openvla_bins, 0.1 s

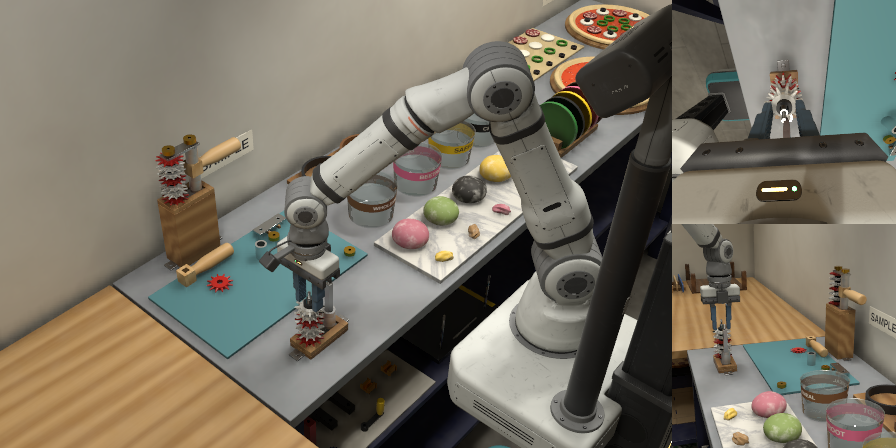R -49 139 1527, 0 78 63, -75 -41 52, 31. Base. Camera 1190, 0 -78 -63

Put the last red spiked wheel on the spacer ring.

126 120 123 128 128 128 144 128 128 128
